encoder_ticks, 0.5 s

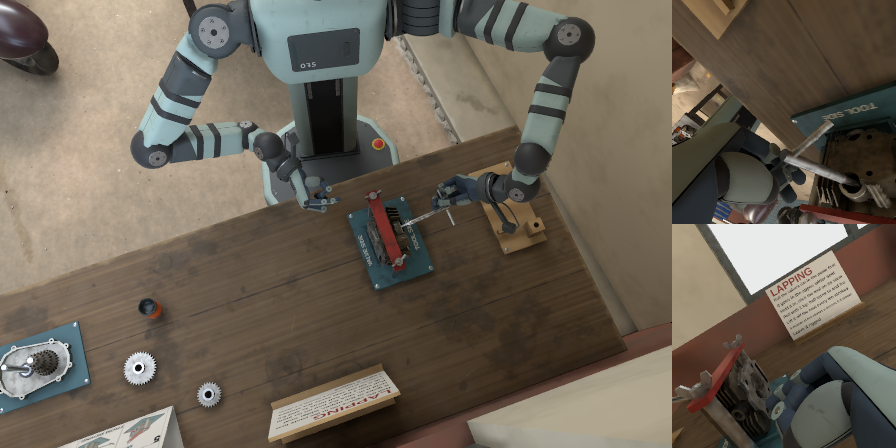R joints 50 45 57 131 -68 25 -70, 377 -15 101, 28 95 -17, 96 -29 -1, 0, tips 17 37 67, 15 40 104, 5 37 62, -8 34 55. L joints 116 58 48 98 46 -56 89, 433 199 140, 19 -94 -29, 71 -8 70, 0, tips 12 -49 99, 19 -37 103, 4 -30 98, -9 -36 47. Torso joints 769. Base. Camera 834 -45 1335, -31 2 -95, 13 99 -2
2615,2556,2696,3544,1278,2334,1248,0,17,37,67,15,40,104,5,37,62,-8,34,55,3366,2704,2589,3163,2572,1406,3058,0,12,-49,99,19,-37,103,4,-30,98,-9,-36,47,769,0,0,2048

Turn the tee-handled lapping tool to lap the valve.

2615,2553,2696,3539,1278,2335,1250,0,18,37,68,15,40,104,5,37,62,-8,34,55,3442,2961,2519,3474,2431,1996,2478,0,17,-72,82,13,-21,93,3,-22,92,-9,-36,47,770,0,0,2048
